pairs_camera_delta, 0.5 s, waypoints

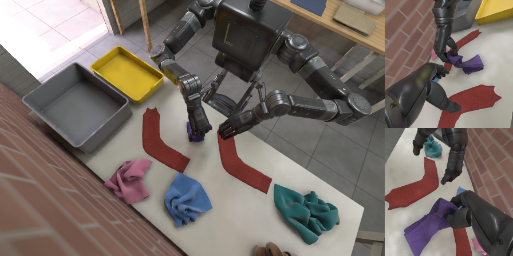R 36 5 836, -7 42 91, 43 83 -36, 1, tips 19 45 121, 22 63 126, 4 59 126, -13 54 122, -28 56 109. L 172 3 797, -7 42 90, 97 -18 16, 89, tips 15 5 124, 21 -99 125, 3 -99 125, -12 -99 122, -27 -99 105. Base. Camera 892, 7 -42 -90

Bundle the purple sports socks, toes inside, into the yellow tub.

R: position x=+0 y=+32 z=+17 rotation rx=-0.7 ry=+3.7 rz=+8.1 grip=-1 thumb thumb_x=+1 thumb_y=+24 thumb_z=-13 index index_x=-2 index_y=-21 index_z=-8 middle middle_x=+1 middle_y=-10 middle_z=-5 ring ring_x=+0 ring_y=+0 ring_z=+0 little little_x=+0 little_y=+0 little_z=+0 | L: position x=+0 y=+0 z=+0 grip=-1 thumb thumb_x=+0 thumb_y=+0 thumb_z=+0 index index_x=+0 index_y=+0 index_z=+0 middle middle_x=+0 middle_y=+0 middle_z=+0 little little_x=+0 little_y=-1 little_z=+0 | base forward=+0 left=+0 turn_left=+0.0
